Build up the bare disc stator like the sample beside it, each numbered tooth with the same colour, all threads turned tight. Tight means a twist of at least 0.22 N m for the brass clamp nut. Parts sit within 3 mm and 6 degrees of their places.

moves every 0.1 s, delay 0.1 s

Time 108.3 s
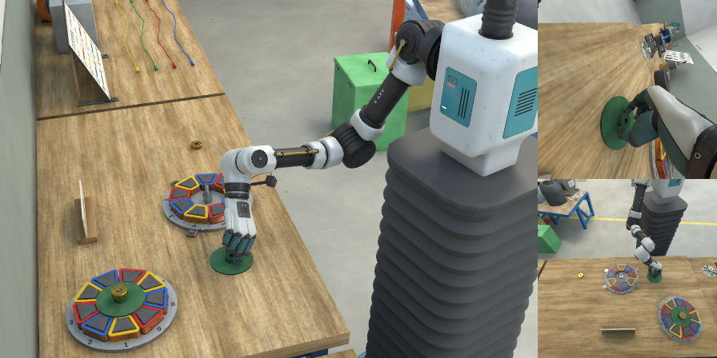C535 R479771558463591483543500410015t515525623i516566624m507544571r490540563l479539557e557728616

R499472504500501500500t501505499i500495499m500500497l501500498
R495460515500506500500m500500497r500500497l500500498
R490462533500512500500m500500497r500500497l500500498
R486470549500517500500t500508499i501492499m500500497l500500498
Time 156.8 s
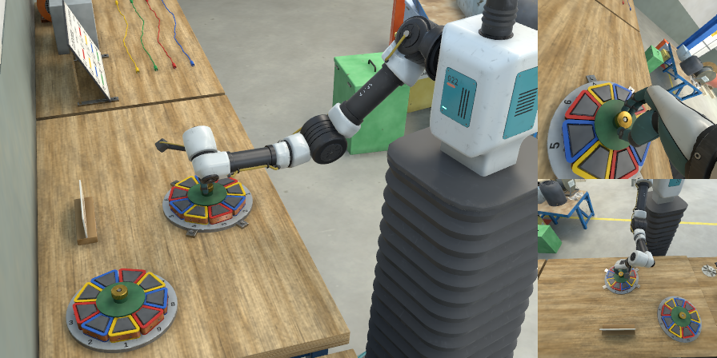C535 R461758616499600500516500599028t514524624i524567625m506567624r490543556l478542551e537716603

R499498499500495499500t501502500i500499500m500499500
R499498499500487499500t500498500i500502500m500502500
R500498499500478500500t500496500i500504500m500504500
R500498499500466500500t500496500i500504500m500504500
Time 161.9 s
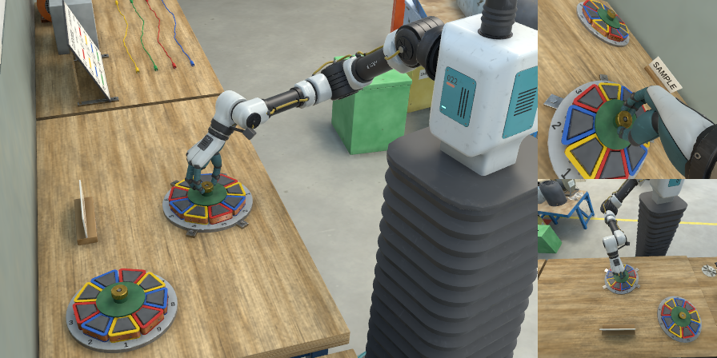C535 R460758616500600500416501446027t515526624i525568626m505568625r490541557l478541552e554704659

R500499499500548500500
R500499499500552500500
R500498499501554500500
R500499499501554500500
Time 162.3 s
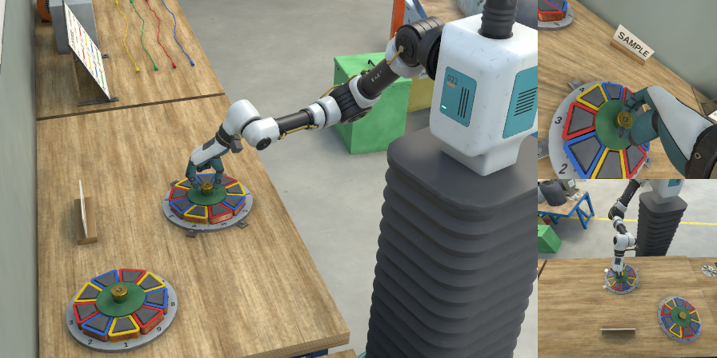C535 R460758616500600499400500507028t515525624i524568626m505568625r490542556l478542551e559717647

R500499499501554500500
R500499500501554499500
R500499500501554499500
R501499499501552499500
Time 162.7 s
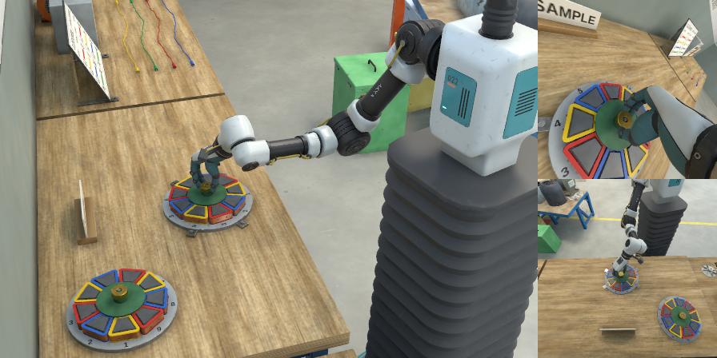C535 R460759616500600499438501579028t515525624i524567626m505567625r490542556l478542551e551725618

R501498499501550499500
R501498500501545499500
R501498500500537500500
R501498500500525500500
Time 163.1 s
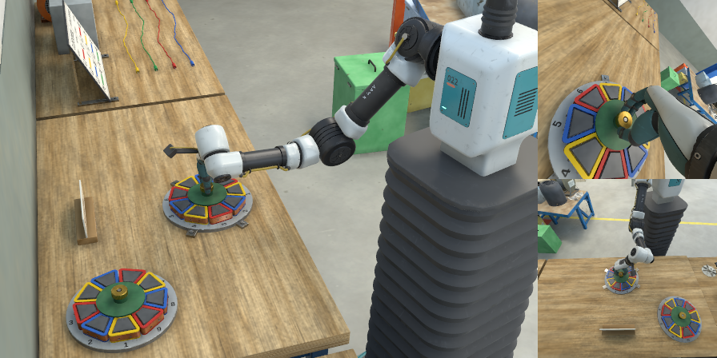C535 R460759616500600500493500600028t514525624i524567626m505567625r490542556l478542551e541720606

R501498500500513499500
hold
Rt505520494r500501499l500500499
hold
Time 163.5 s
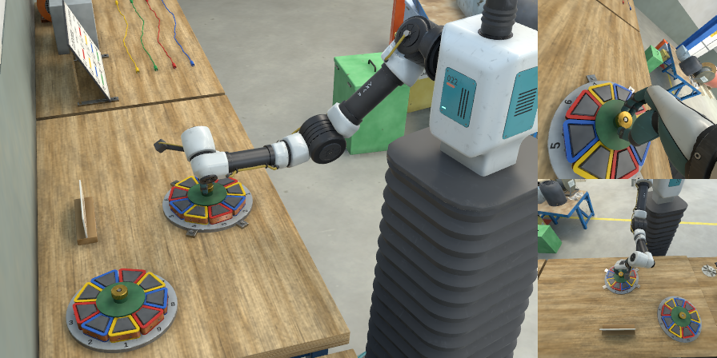C535 R460759616500600500516500599028t514525624i524567626m505567625r490542556l478542551e536716603

R501498500500499500500t503515496i499492498m501494498
R501498500500498501500t501505499i500497499m500498499r500500501l500500501
R501498500500495501500t499499500i500501500m500501500r500499501
R501498500500487500500t499497500i500503500m499503500
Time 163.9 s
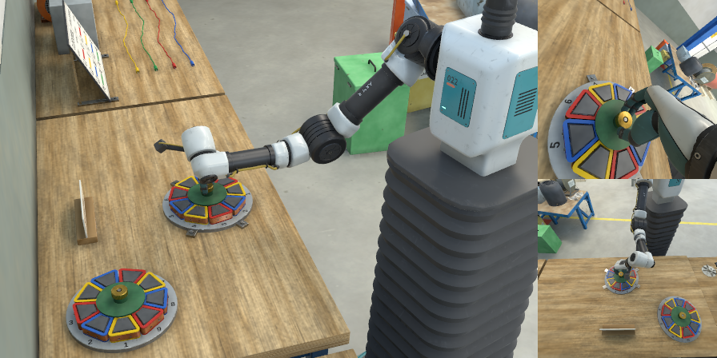C535 R460759616500600500515500599028t515524624i524568626m506567625r490543556l478542551e536716603

R501498499500478500500t499495500i500505500m500505500
R501499499500467500500t500496500i500506500m500506500r500500503l501498502
R502498500500458500500t501498500i500504500m501504500r500499504l501499503
R502498500500451500500r500499503l501498506
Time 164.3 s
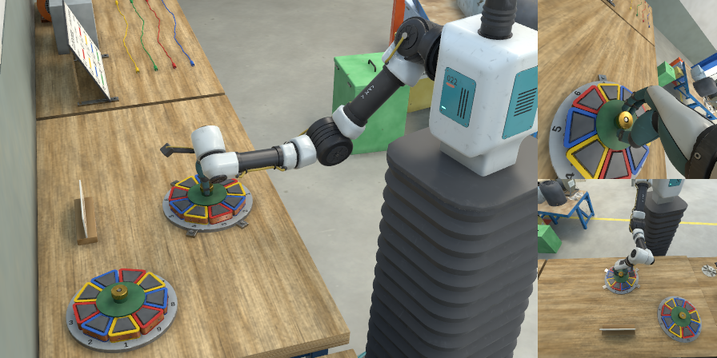C535 R460759616500600500479500598039t514519624i524573626m505573625r490542558l478540553e545723611

R502498500500448500500m501500500r500499506
R501499500500447501500l500500503
R501498500499447501500r500499505l500500502
R501498499499446500500r500500502
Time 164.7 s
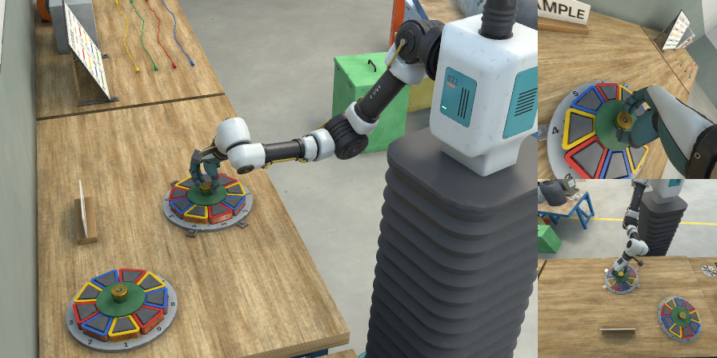C535 R460759616500600500426500567040t515519624i524574626m506574625r490541564l478539558e554725624

R501498499500447500500
R501499499500447500500l501500501
R501499499499449500500
R500498499499452500500
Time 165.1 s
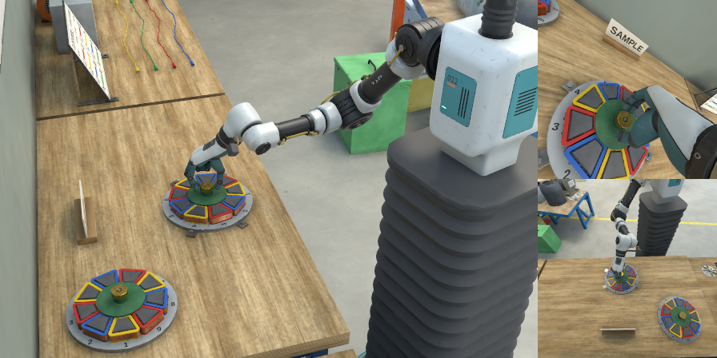C535 R460759616500600501400500499040t515519624i524574626m506574625r490540566l478539559e559717648

R500498500499457500500
R500498500499461500500
R500498500499464499500
R499498500499465499500
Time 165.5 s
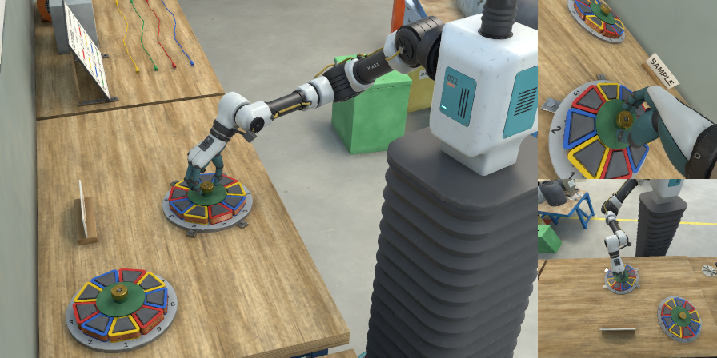C535 R461759616500600501419500441040t515519624i524574626m506574625r490540566l479539559e554704660

R499498500500464500500
R500498499500462500500
R501498498500460500500
R501498499500460500500
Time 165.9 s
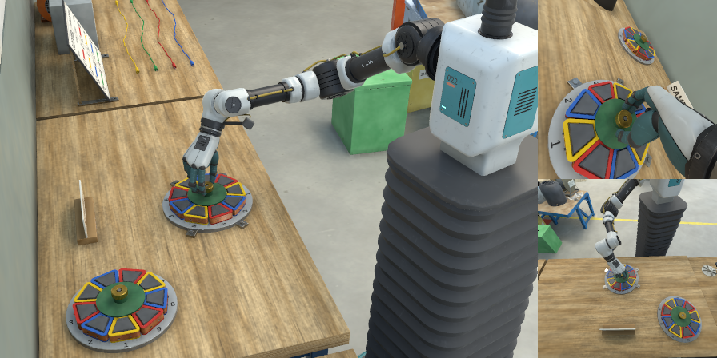C535 R460759616500600501457501410040t515519624i524574626m506574625r490540566l479539559e546702655

R501498499500461500500
R501498499500465500500
R502498498500470500500
R502498499500482500500
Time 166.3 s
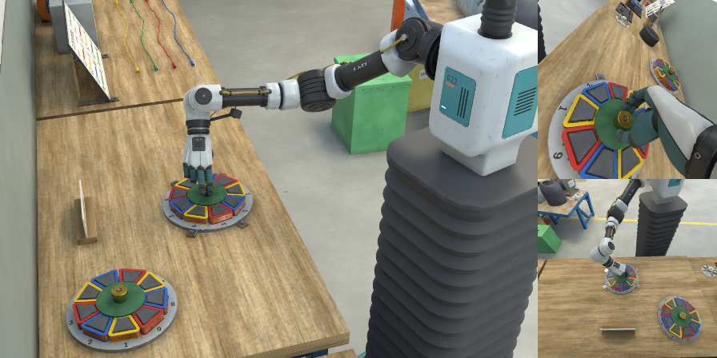C535 R460759616500600500514500401040t515519624i524574626m506574625r490540566l479539559e531702637

hold
R502498501501499500500
hold
R502498499
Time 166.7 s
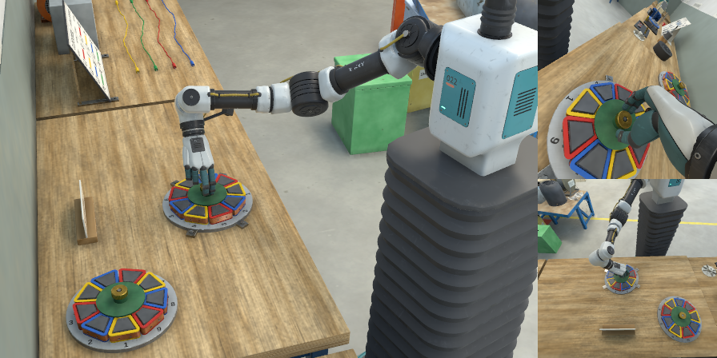C535 R460759616500600500525500403040t515519624i524574626m506574625r490540566l479539559e529701634

Rt500505500i500494500m500496500
hold
Rt500505500i500494500m500496500
Rt500501500i500494499m500496500
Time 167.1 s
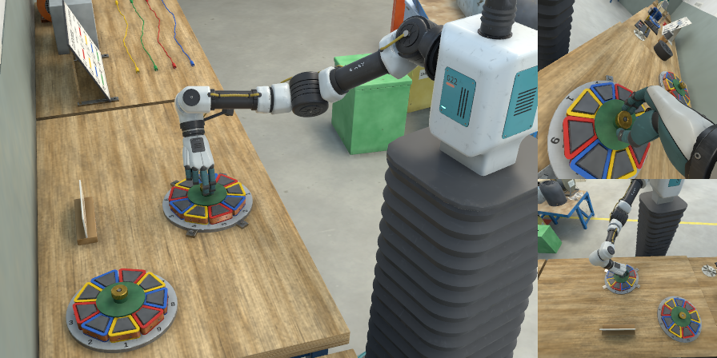C535 R460759616500600500525500403033t515522624i524570626m506571625r490540566l479539559e529701634

Rt500499500i499498500m500496501
Rm500496501
Rt500504499i499497499m500499499
Rt501512498i499493498m500496498r500500498l500500498
Rt501516497i499491498m500494497r500500497
Rt501514497l500500497
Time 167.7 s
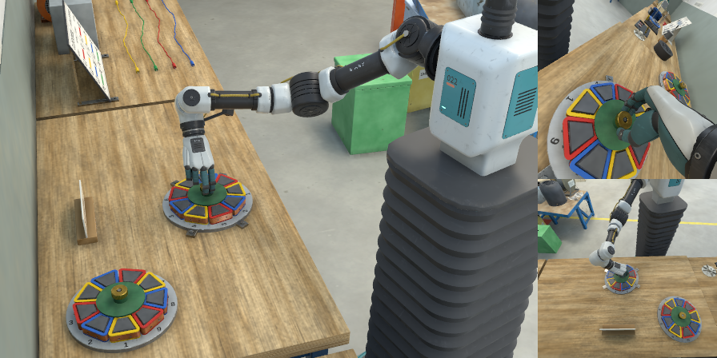C535 R460759615500600500525500403029t515524624i524568626m506568625r490540565l479539559e529701634

R502497500500504500500i499491498r500500497
R502498500500512500500r500500497l501501498
R501498501500524500500l501501498
R501498501500537501500t502513497r499500497l500501498
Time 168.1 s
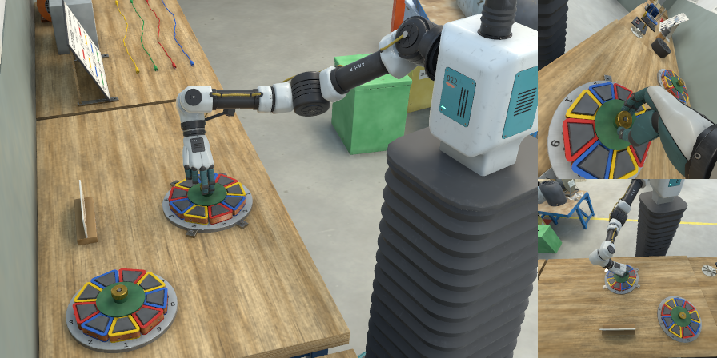C535 R460759616500600500514500401028t514525624i524568626m507568625r491540561l479540556e533702640

R502498500500544501500t502515496i498490497m499493497l500500498
R502498500500544500500t502517496i498488497m499492497r500501497l500500498
R502498500500542500500t503519495m499491497l500501498
R501498500500538500500r500501498l500501498
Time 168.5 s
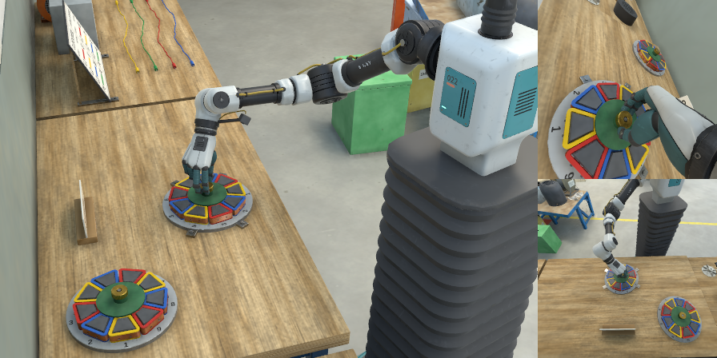C535 R460759616501600501458501409028t514525624i524568626m506568625r490541558l479540553e547702656

R501498499500536501500
R501498499500535501500i498487496r499501499l500501499
R501498499500536501500t503516496i498489497m500493498
R501498499500539500500t503514497i498490497m501494498r500501499
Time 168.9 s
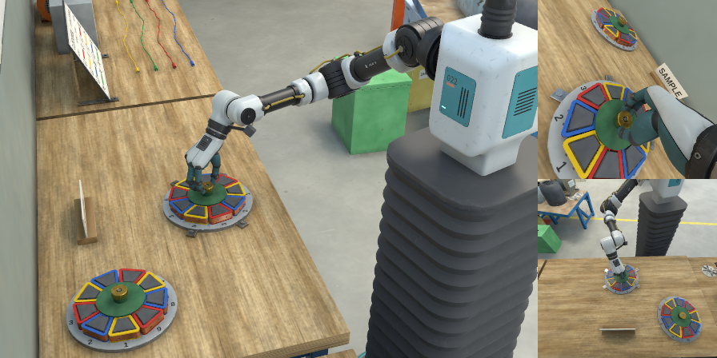C535 R460759616500600500423501436027t514525624i524568626m505567625r490541557l478541552e553703659

R501498499500543500500t503516496i498489497m501493498r500501499
R501498499500548500500t503514497i499490498m500494498
R501498499501552500500t503516496i499489497m500493498
R501498499501554500500t503518495i498488497m500492497
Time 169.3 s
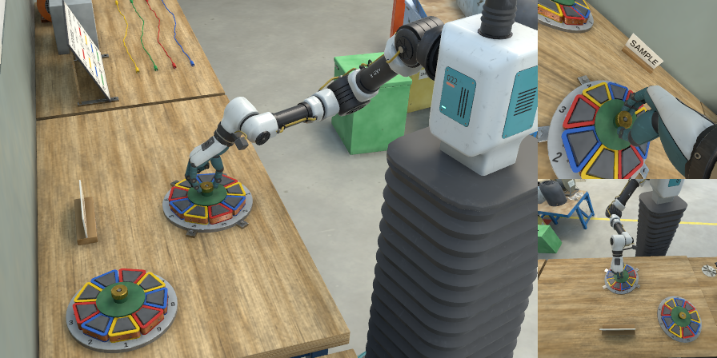C535 R460759616501600500401501489028t515525624i524568626m506568625r490543556l478542551e558714652

R501498499501554500500t503519495i498487496m500491497
R500498499501554500500
R500498499501554500500
R500498499501554500500
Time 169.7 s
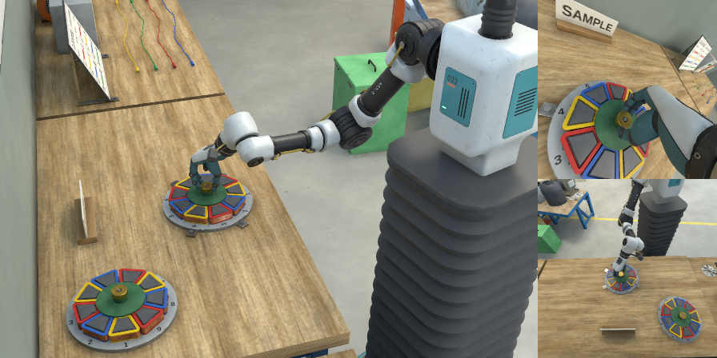C535 R460759616500600499425500566028t515524624i524567625m506567625r490543556l478542551e554726623

R500498499500552499500
R500498499500551499500
R500498499501545499500
R501498499501537499500
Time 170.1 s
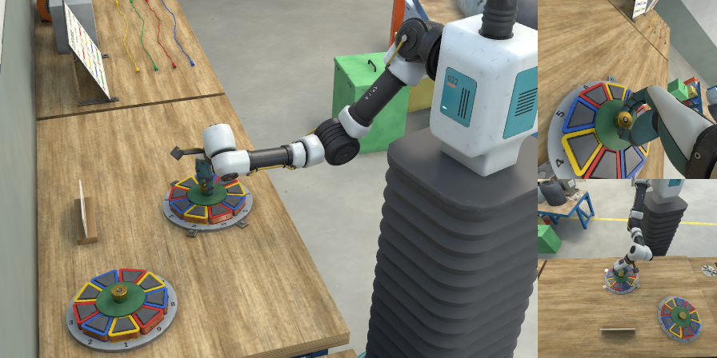C535 R460759616500600499478501598028t514524624i524567625m506567625r490543556l478542551e544722610

R501497499500525500500
R501497499500512500500
Rt505520494i498489497m500493497
hold
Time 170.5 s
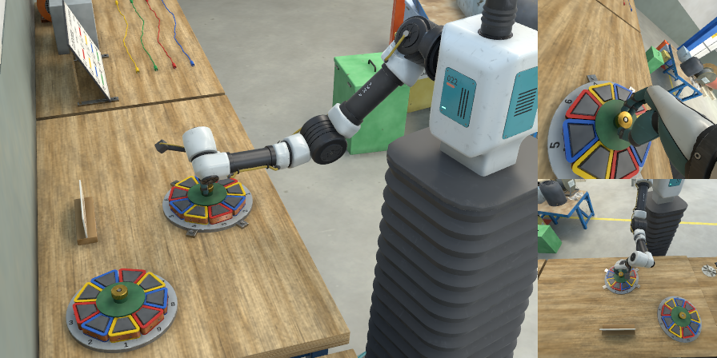C535 R460759616500600500516500599027t514524624i524567625m506567625r490543556l478542551e536716603

hold
R500498500500498500500t502510498i499494499m500496499
R500498500500495500500t499500500i500499500m500499500
R501498500500487500500t500497500i500502500m500502500
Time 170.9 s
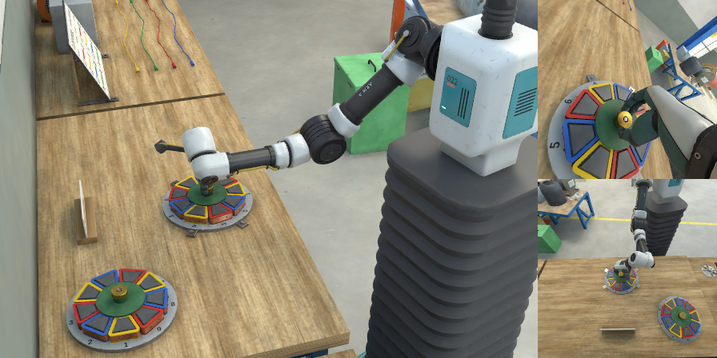C535 R460759616500600500515500599028t514525624i524567626m506567625r490543556l478542551e536716603

R500498500499478500500t500496500i500504500m500504500
R501498499499467500500t500495500i500506500m500506500r500499502l500499501
R502498500500457500500t501496500m500505500r500497503l501497503
R503499500500450500500t501499500m500503500r500498506l500499503
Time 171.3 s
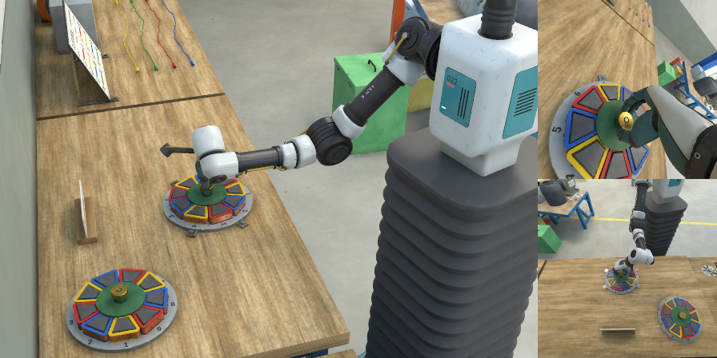C535 R460759616500600499479501598038t514520624i524572626m506573625r490542557l478542552e545723611

R502499500500447500500i499500500r500499504l501498505
R501498500500446500500r500500503l500499504
R501498500500446501500r500500502l501499504
R501498499499446501500r500500502l500500502
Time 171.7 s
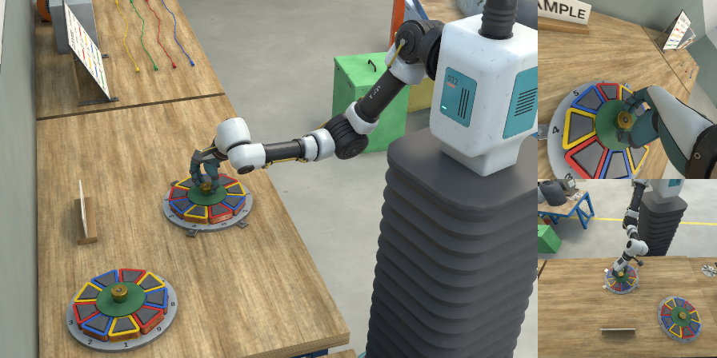C535 R460759616501600501419500559040t515519624i524574626m506574625r490540562l478539557e556725631

R501499499499446500500r500500502l500500502
R501498499499447500500r500500502
R501498499499448500500r500500502
R500498499499452500500r500500502
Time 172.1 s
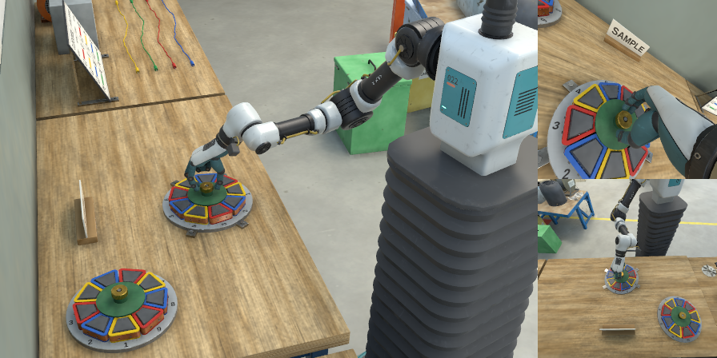C535 R460759616500600501401500488040t515519624i523573626m506574625r490540564l478539559e558712653

R500498500499457500500l501500500
R500498500499462500500
R500498500500465500500
R499498500500468499500
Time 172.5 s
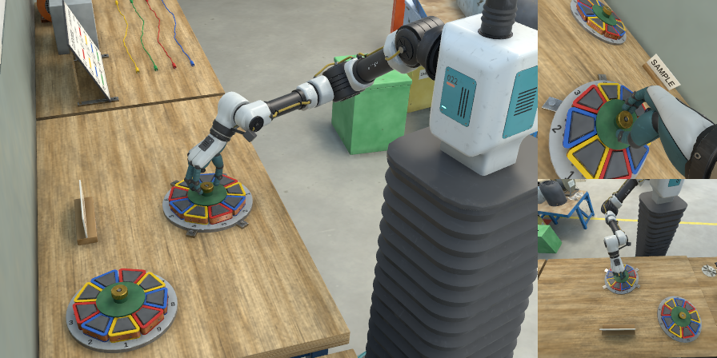C535 R461759616500600501420500440040t515519624i523573626m506574625r490540566l479539559e554704660

R500498500500472499500
R500498499499483500500
hold
R501499499500499500500
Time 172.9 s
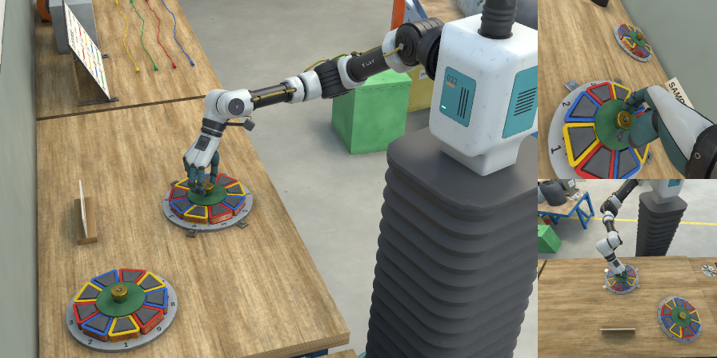C535 R460759616500600500448500415040t515519624i523573626m506574625r490540566l479539559e548701657

hold
hold
R501498500t500505500i500493500m500495500
hold
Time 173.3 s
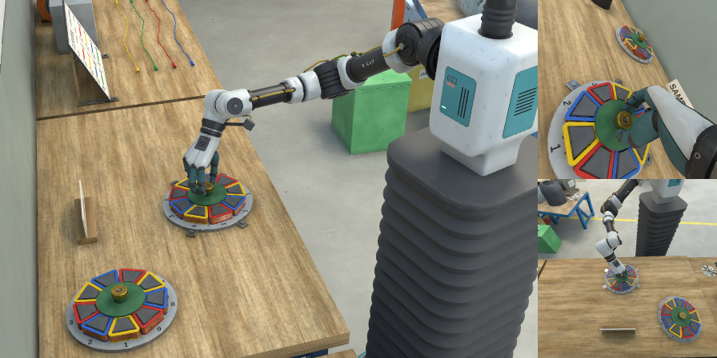C535 R460759616500600500448500414039t515519624i523573626m506574625r490540566l479539559e548702657

Ri500493499m500495500
Rt500504500i500498499m500495500
Rt500499500m500495500
Rt500504499i500496499m500498499
Rt501514497i499490498m500494497r500500498l500500498
Rt502522494i498487497m499491496r500500497
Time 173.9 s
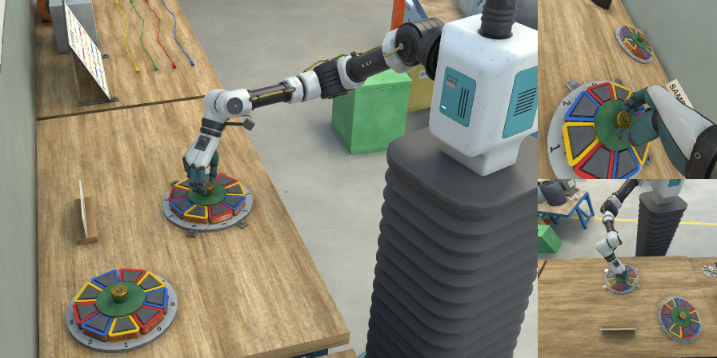C535 R460759616500600500448500414029t515524624i524568625m506568625r490540565l479539559e548702657

R502499500500504500500t502520495i498488497l501500497
R501498500500511500500m500491497r500500497
R501498500500521500500r500500497l501501497
R501499500501531500500i498488497
R501498499500536500500r500500497l500500498
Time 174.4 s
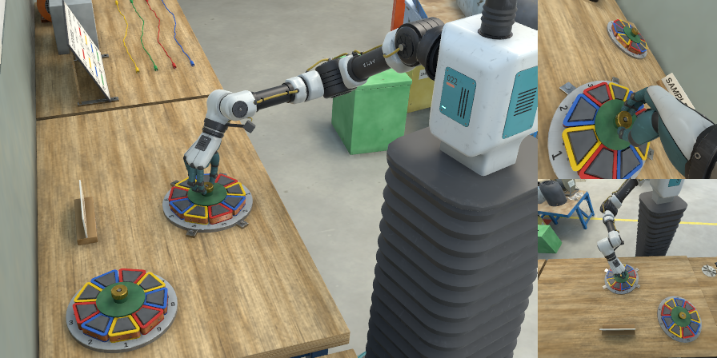C535 R460759616500600500436500423028t514525624i524568626m506568625r490540562l479539556e550702659

R501498499500536501500t503522493i498486496m499489496l500500498
R501498499500533501500t504525493i498485496m499488496r500501497l500500498
R501498499500533500500t503523493l500501498
R501498499500536500500t503519495i498488497m500491497r500501498
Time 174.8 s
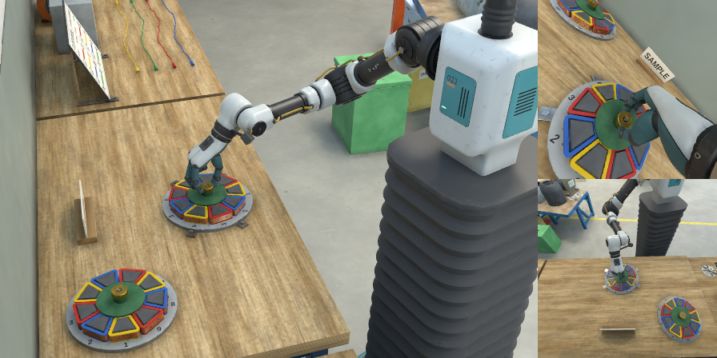C535 R460759616500600500408500461027t514525624i524568626m506568625r490540559l479540553e556707658

R501498499501536500500r499501498l500501499
R501498499501534500500t503522493i498486496m500490496l500501499
R501498499501529500500t504525492i498485495m500488495r499501499
R501498499500524500500t504527491i498483495m499487495r500502499l500501499
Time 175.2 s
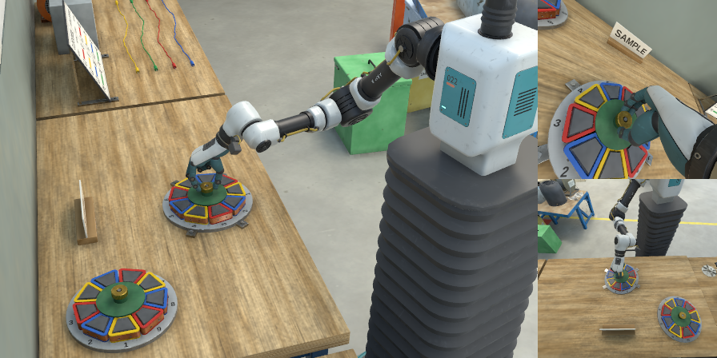C535 R460759616500600500401500513027t514525624i524568626m506568625r490541556l478541551e559720643

R501498499500520500500
R501498499500520500500i497484495
R501498499501520500500t504521494i497487496m500490496
R501498499501520500500t505520494
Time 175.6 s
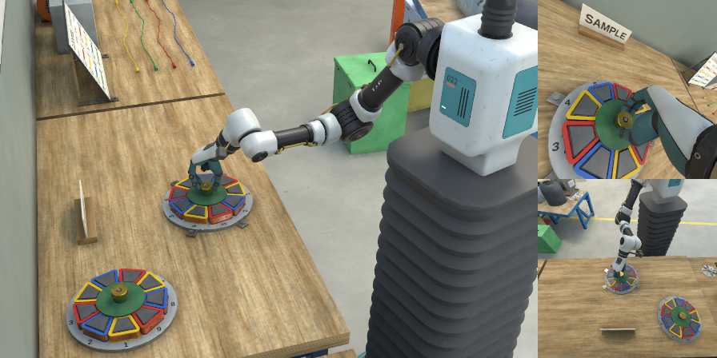C535 R460759616500600499408500538027t514525624i525567626m505567625r490543556l478542551e558723636

R501498499501520500500t505523493i497486496m500489496
R501498499500520500500t505526491i497484495m500488495
R501498499500520500500t505527491
R501498499500520500500
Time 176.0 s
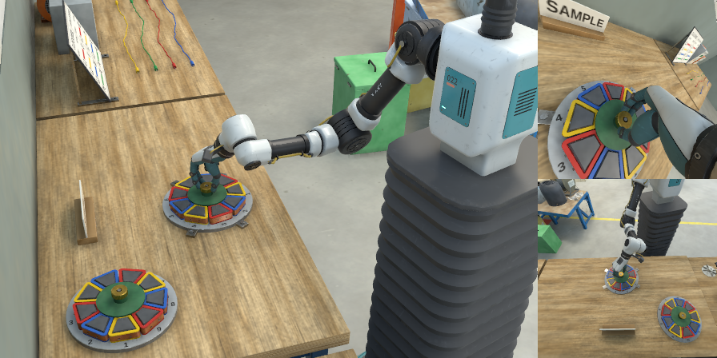C535 R460759616500600500424500565027t514525624i524567626m506567625r490543556l478542551e555726624

R501498499500520500500
R500498500500520500500
R501498500500520500500
R501498499500519500500
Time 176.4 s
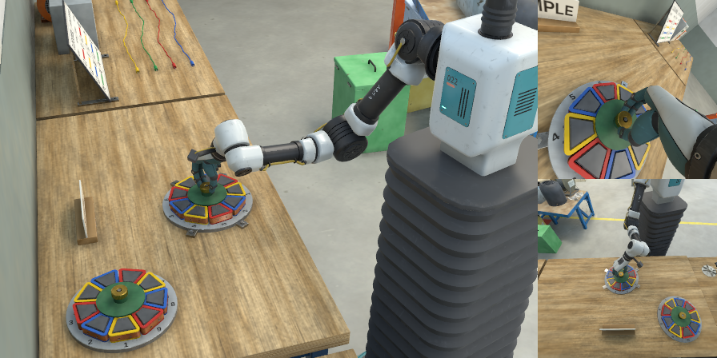C535 R460759616500600500445500583027t513525624i524567626m506567625r490543556l478542551e550725617

R501498500501520499500t508527491m500487495
R501498500501520499500
R502498500500516500500t512527491
R502498500500494500500
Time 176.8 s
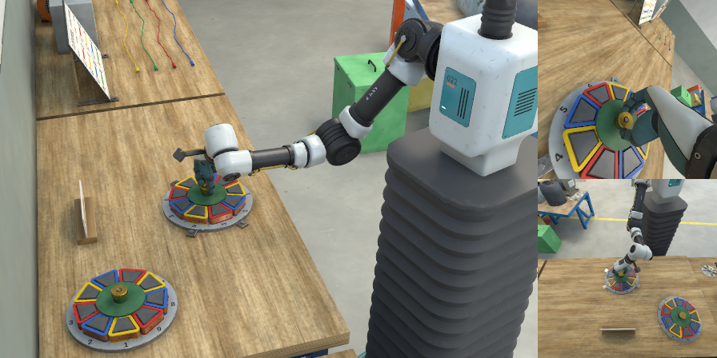C535 R460759615500600500468500595026t509526624i524566625m507568625r490543556l478542551e546723610

Rt514528490
hold
hold
hold
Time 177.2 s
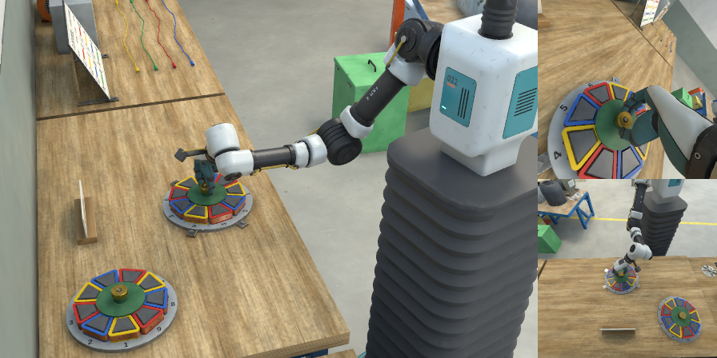C535 R460759616500600500460500592027t512525624i524566625m507568625r490543556l478542551e548724613

R501498499500499501500t507516496i498491498m499493498
R501498499500496501500t501501500i500499500m500499500
R501498499500490500500t500498500i500502500m500502500
R502498500500483500500t500496500i500504500m500504500
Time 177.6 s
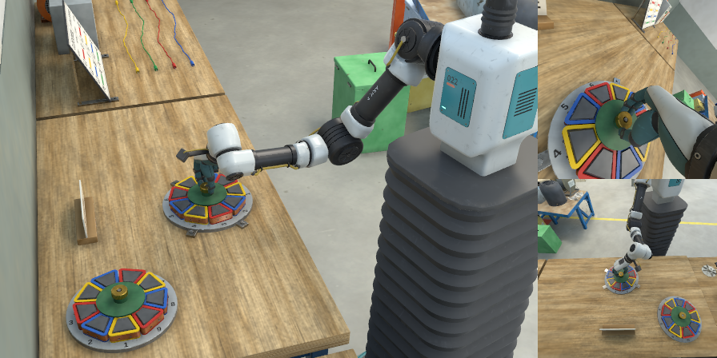C535 R460759616500600500456500590029t512524624i525567626m507568626r490543556l478542551e548724613

R502498500500479500500t501494500i500507500m500506500r500499502l500499501
R502498500500478500500t502495500i499506500m500506500r500498504l500498504
R502498499500486500500t502498500i499503500m500502500r500499503l501497504
R502498499499494500500r500499506l501498505
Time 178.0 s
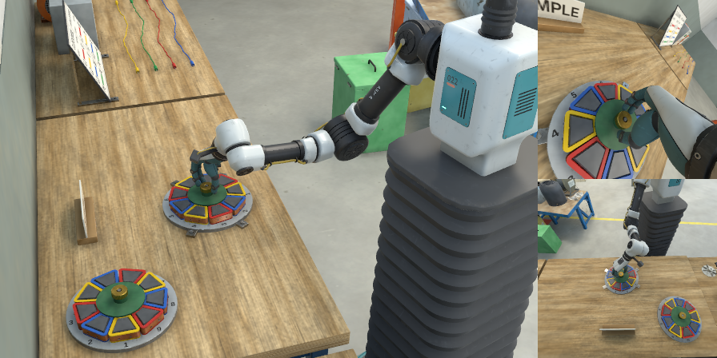C535 R461759616500600500432500574041t513518624i524574626m507575625r490541559l478540554e553726622

Rt501501501r500499505
Rr500500504
Rt501501500r500500502l500500502
Rr500500502
Rt501506500i500494500m500495500r500499502l500500502
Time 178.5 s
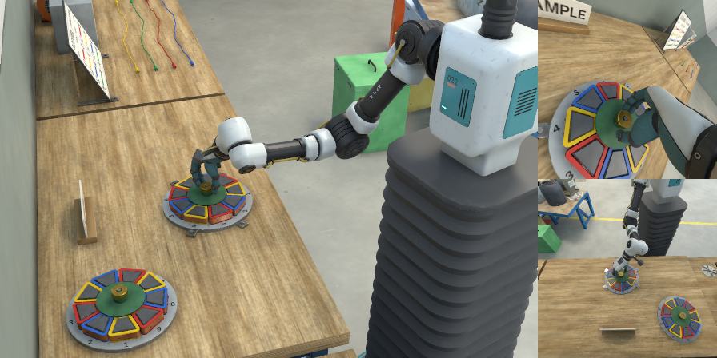C535 R461759616500600499432501573039t515520624i524574626m507574625r490541564l478539558e554726622

hold
Rt500505500i500493500m500495500
Rt500505500i500498500m500495500
Rt500506499i500495499m500497499
Rt501518495i499490497m499492497r500501498l501501498
